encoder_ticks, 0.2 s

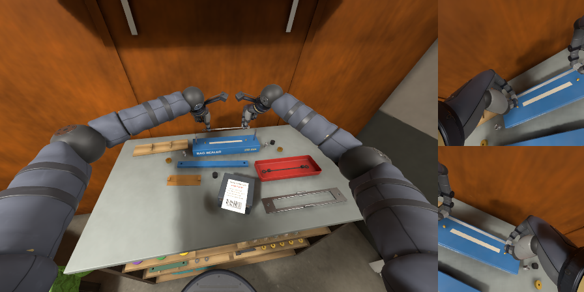R joints 76 27 -63 73 57 -69 41, 706 -118 147, -2 19 -98, 100 7 0, 0, tips 15 35 124, 16 57 126, 6 45 63, -10 42 56, -22 41 51. L joints 87 21 -84 76 56 -70 70, 688 48 148, 1 -18 -98, -99 -14 1, 1, tips 16 -35 124, 17 -56 125, 7 -45 62, -10 -43 56, -22 -42 50. Torso joints 630. Base. Head 0 43. Camera 133 0 547, 73 0 -68, 0 -100 0
2908,2354,1326,2877,2695,1261,2514,0,15,35,124,16,57,126,6,45,63,-10,42,56,-22,41,51,3036,2285,1098,2912,2691,1247,2846,1,16,-35,124,17,-56,125,7,-45,62,-10,-43,56,-22,-42,50,630,0,0,2048,2047,2538

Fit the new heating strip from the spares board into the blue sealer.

2876,2355,1320,2880,2673,1289,2520,0,17,53,118,19,39,119,6,45,63,-11,42,56,-21,42,51,3003,2290,1092,2915,2664,1275,2859,0,17,-50,118,19,-40,119,7,-45,63,-10,-44,56,-22,-42,50,630,0,0,2048,2049,2537
